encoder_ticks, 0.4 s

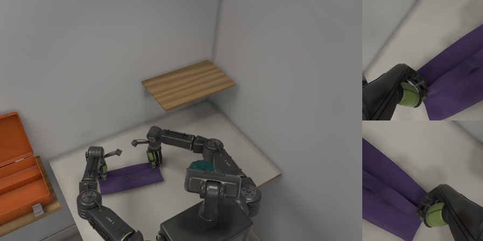R joints 80 16 -85 55 78 -85 53, 569 -95 33, -55 13 -83, 80 -20 -56, 0, tips 17 43 122, 22 58 125, 4 57 125, -13 52 121, -28 54 109. L joints 87 18 -98 48 90 -67 16, 627 154 37, -38 9 -92, -89 24 39, 0, tips 17 -43 122, 21 -59 125, 4 -56 125, -13 -53 122, -27 -55 109. Torso joints 366. Base. Camera -386 420 1429, 59 -41 -70, -54 -84 5
2963,2226,1083,2679,2939,1077,2655,0,17,43,122,22,58,125,4,57,125,-13,52,121,-28,54,109,3036,2256,929,2594,3077,1282,2229,0,17,-43,122,21,-59,125,4,-56,125,-13,-53,122,-27,-55,109,366,0,0,2048

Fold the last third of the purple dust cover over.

2962,2226,1084,2676,2934,1083,2654,0,17,56,117,21,47,121,5,53,123,-13,52,121,-28,54,109,3033,2257,931,2593,3073,1292,2230,0,17,-55,117,20,-47,121,5,-53,123,-13,-53,122,-27,-55,109,366,0,0,2048
